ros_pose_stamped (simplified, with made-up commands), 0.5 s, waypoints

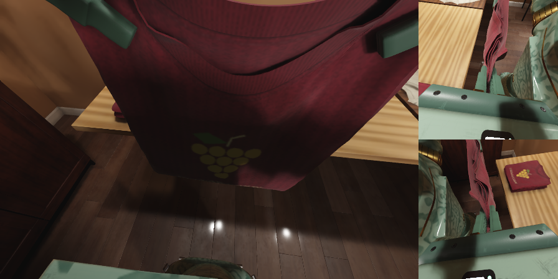R 345 -116 393, 12 73 -67, 99 -3 14, 8. L 348 96 390, 8 -73 -68, -99 3 -15, 8. Base. Head 6 53. Camera 198 7 436, 60 6 -80, 10 -99 0
right_pose: {position: {x: 0.3450, y: -0.1161, z: 0.3928}, orientation: {x: -0.635, y: -0.657, z: -0.332, w: 0.232}}
right_gripper: {position: 0.0080}
left_pose: {position: {x: 0.3481, y: 0.0958, z: 0.3896}, orientation: {x: 0.617, y: -0.677, z: 0.324, w: 0.234}}
left_gripper: {position: 0.0083}
base: {forward: 0.0000, left: 0.0000, turn_left: 0.000}
head: {pan: 0.101, tilt: 0.921}

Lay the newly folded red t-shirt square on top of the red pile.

right_pose: {position: {x: 0.3449, y: -0.1156, z: 0.3931}, orientation: {x: -0.636, y: -0.657, z: -0.332, w: 0.232}}
right_gripper: {position: 0.0079}
left_pose: {position: {x: 0.3479, y: 0.0965, z: 0.3898}, orientation: {x: 0.617, y: -0.677, z: 0.324, w: 0.235}}
left_gripper: {position: 0.0074}
base: {forward: 0.0615, left: 0.0783, turn_left: 0.000}
